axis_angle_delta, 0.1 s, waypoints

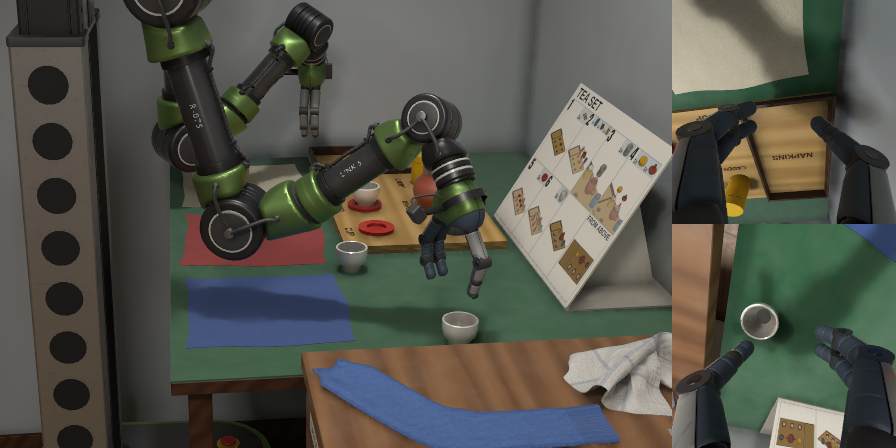R 493 -382 94, 0 1 -100, -47 88 0, 67, tips 0 -43 145, 12 41 147, -12 41 147. L 341 410 103, 0 0 -100, 18 98 0, 59, tips 0 39 145, 12 -38 147, -12 -38 146. Base. Camera 159 -1870 763, 10 93 -36, 100 -10 2

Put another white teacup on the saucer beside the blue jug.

right position: 0.5 -2.8 -0.5; rotation: -0.66 -0.30 -0.69 0.6; gripper: 6.6; thumb: 0.0 0.1 0.0; index: 0.0 0.0 0.0; middle: 0.0 0.0 0.0
left position: 0.0 0.0 0.0; gripper: 5.9; thumb: 0.0 0.0 0.0; index: 0.0 0.0 0.0; middle: 0.0 0.0 0.0
base: 0.0 0.0 0.0
